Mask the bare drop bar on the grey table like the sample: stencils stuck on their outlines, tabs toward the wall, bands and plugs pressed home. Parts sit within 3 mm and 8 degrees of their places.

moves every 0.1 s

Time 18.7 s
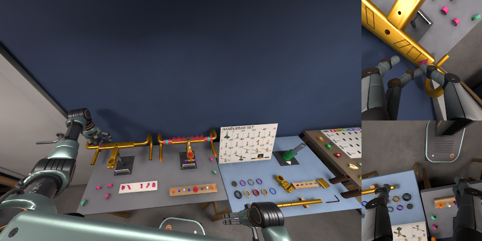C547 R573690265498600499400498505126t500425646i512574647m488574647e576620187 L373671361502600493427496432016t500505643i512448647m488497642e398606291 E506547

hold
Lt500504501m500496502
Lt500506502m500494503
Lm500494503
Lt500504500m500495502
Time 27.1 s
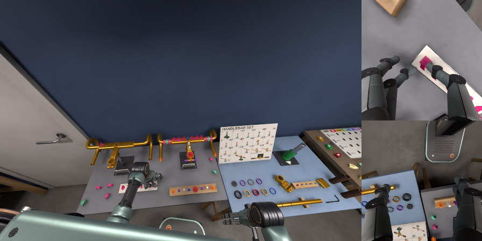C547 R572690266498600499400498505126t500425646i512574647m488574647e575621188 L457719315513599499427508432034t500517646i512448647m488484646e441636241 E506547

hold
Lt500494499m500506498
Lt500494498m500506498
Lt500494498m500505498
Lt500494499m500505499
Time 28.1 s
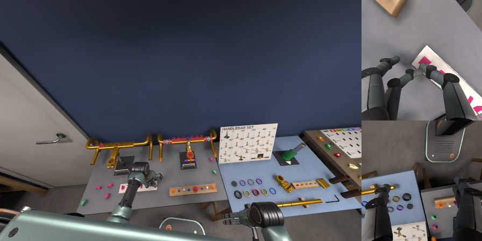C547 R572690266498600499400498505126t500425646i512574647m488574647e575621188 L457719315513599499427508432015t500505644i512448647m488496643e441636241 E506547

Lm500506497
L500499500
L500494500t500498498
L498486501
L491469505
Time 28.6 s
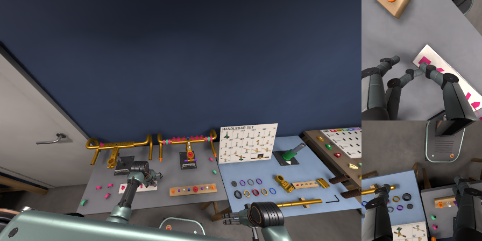C547 R572690266498600499400498505126t500425646i512574647m488574647e575621188 L456715315513599499427508432015t500505644i512448647m488497643e441636240 E506547

L483455511499500500500
L474449517
L468453521498501501500
L463456525498501501500
L462460526497501501500
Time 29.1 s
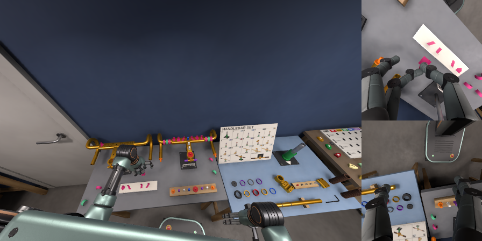C547 R572690266498600499400498505126t500425646i512574647m488574647e576621188 L442691326512599496427506432015t500505644i512448647m488497642e426635248 E506547

L460461527
L460462527498501501500
L458464528
L458466527498500500500
L456468527
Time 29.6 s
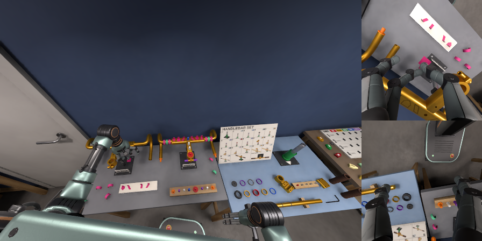C547 R572690266498600499400498505126t500425646i512574647m488574647e576621188 L420673340511599493426503433015t500505644i512448647m488497642e407626264 E506547

L454470528
L453477528
L451482528501500500500
L448490528502500500500
L449497526503499500500
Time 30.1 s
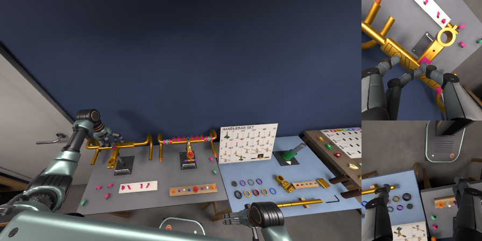C547 R573690265498600499400498505126t500425646i512574647m488574647e576620187 L395664355512599494426504433015t500505644i512448647m488497642e396613278 E506547

L455503521504499500500
L465505516504499500500
L476505511503500500500
L486502506
L494500502
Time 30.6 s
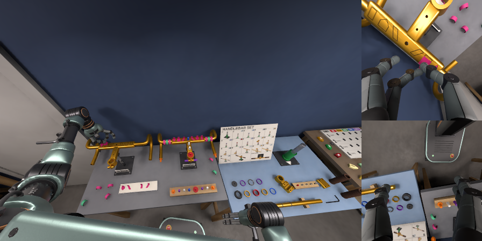C547 R573690265498600499400498505126t500425646i512574647m488574647e576620187 L381666362513599498427508432015t500505644i512448647m488497642e395606286 E506547

hold
L501499499
hold
hold
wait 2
L502498498
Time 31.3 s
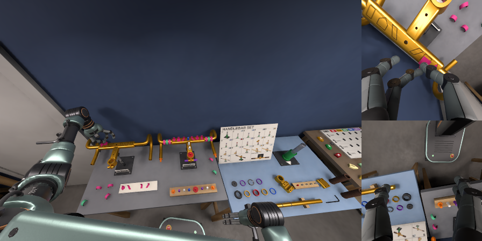C547 R573690265498600499400498505126t500425646i512574647m488574647e576620187 L380666362512599498427508432015t500505644i512448647m488497642e395606287 E506547

hold
hold
hold
L499503498500502499500
L499508498499504499500
L500509498499504499500
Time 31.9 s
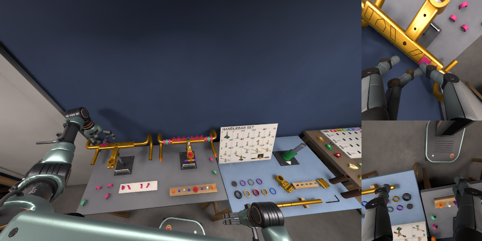C547 R573690265498600499400498505126t500425646i512574647m488574647e576620187 L380668362513599497425508434015t500505644i512448647m488497642e396606287 E506547

L501506499
L501503499
L501502499
hold
hold
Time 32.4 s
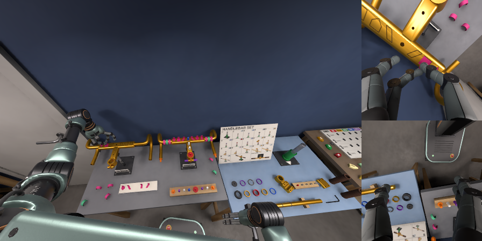C547 R573690265498600499400498505126t500425646i512574647m488574647e576620187 L380670362514599496424508435015t500505644i512448647m488497642e397607288 E506547

hold
Lt500507502m500496502
Lm500495502
Lt500508503m500494503
Lt500504501
Lt500500499m500499501
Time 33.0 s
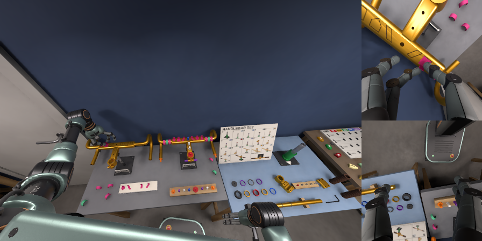C547 R573690265498600499400498505126t500425646i512574647m488574647e576620187 L380670362514599496424508435025t500512646i512448647m488491645e397607288 E506547

Lt500498499m500501501
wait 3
Lt500504500m500497500
hold
Lt500504500
Lt500504500m500496500
Lm500496500
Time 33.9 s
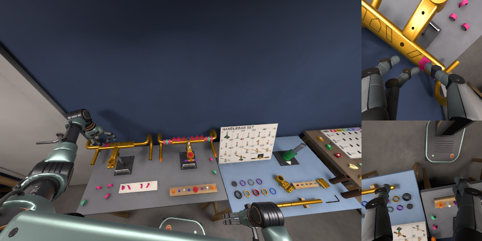C547 R573690265498600499400498505126t500425646i512574647m488574647e576620187 L380670362514599496424508435031t500516645i512448647m488488646e397607288 E506547

Lm500496500
Lm500496500
hold
hold
Lm500499501
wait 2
L503498500
L505498501
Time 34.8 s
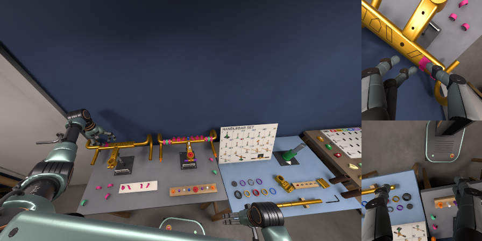C547 R573690265498600499400498505126t500425646i512574647m488574647e576620187 L381670362514599496424508435035t500517645i512448647m488483647e397607288 E506547

L506498502
L506499501
L505501500
L503503499
L501505499
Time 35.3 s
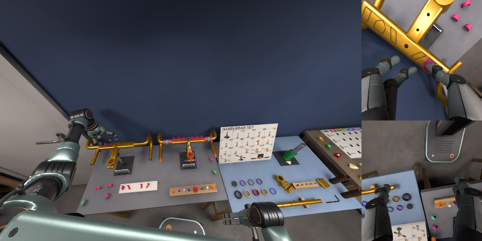C547 R573690265498600499400498505126t500425646i512574647m488574647e576620187 L383671363513599496424508435034t500517645i512448647m488483647e398607289 E506547

L501506499
hold
Lt500502502
Lt500504503
Lt500505503
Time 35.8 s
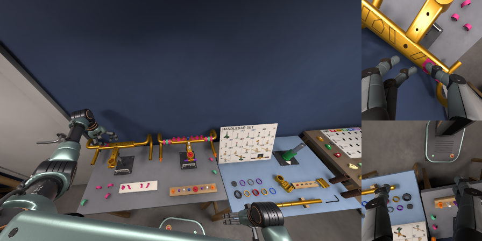C547 R572690266498600499400498505126t500425646i512574647m488574647e575621188 L382671363513599496424507435034t500516645i512448647m488483647e398607290 E506547

L501504499t500506503
L500493499
L502481497500500500500t500506502
L515472490499500502500t500502500
L532474480498500503500t500497498
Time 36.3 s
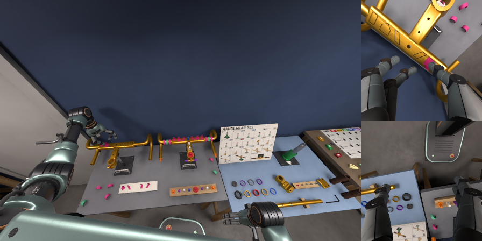C547 R573690265498600498400498505126t500425646i512574647m488574647e576620187 L385665361512599496424506435039t500522648i512448647m488483647e397608286 E506547

L546488471497500504500t500496498
L553505468496500505500t500496499
L552519468497499504500t500498499
L551526468498499503500
L546531468499500502500
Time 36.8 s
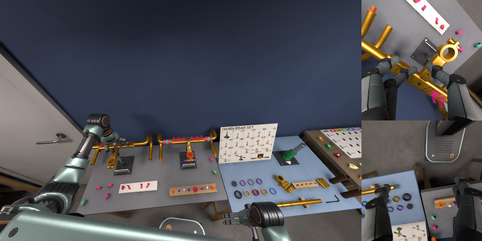C547 R572690265498600499400498505126t500425646i512574647m488574647e575621188 L409669346504600492424497435035t500518646i512448647m488483647e402620273 E506547

L543533469500500502500
L540536469501499502500
L540539468
L538539468502499501500
L537539469
